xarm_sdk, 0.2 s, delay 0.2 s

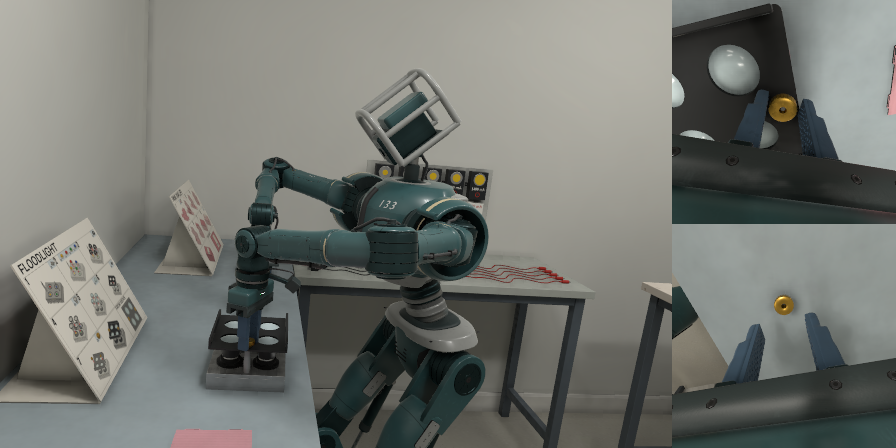R 348 -210 86, 0 1 -100, 95 -30 0, 42. L 466 156 106, 0 -1 -100, 69 73 -1, 32. Base. Camera 752 1159 574, -41 -89 -20, -91 40 9
right.set_servo_cartesian([347.7, -209.9, 85.7, -179.9, -0.4, 72.3])
right.set_gripper_position(327)
left.set_servo_cartesian([466.4, 156.1, 106.1, -179.5, 0.2, 136.6])
left.set_gripper_position(245)
base.move(0.0, 0.0, 0.0)

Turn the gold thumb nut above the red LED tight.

right.set_servo_cartesian([347.8, -209.7, 85.5, -179.9, -0.4, 72.3])
left.set_servo_cartesian([466.4, 156.1, 106.0, -179.4, 0.1, 143.1])
base.move(-0.1, -0.1, 0.0)
